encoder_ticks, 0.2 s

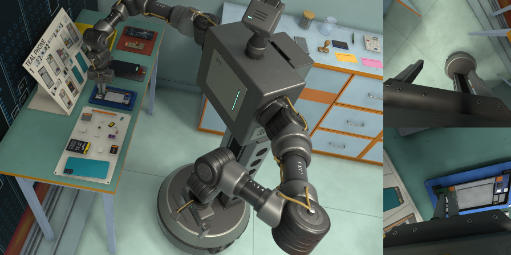R joints 77 65 -100 100 -70 -9 68, 436 -475 829, 0 0 -100, -82 57 0, 7. L joints 115 53 -106 131 -84 14 166, 406 336 1040, 0 0 -100, 0 -100 0, 110. Torso joints 759. Base. Camera 738 651 2011, -39 -50 -77, -88 46 15
2929,2789,909,3182,1257,1949,2821,7,3351,2656,846,3539,1095,2204,3941,110,759,0,0,2048

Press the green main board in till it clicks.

2907,2778,904,3154,1282,1947,2802,8,3349,2647,846,3530,1095,2206,3941,110,758,0,0,2048
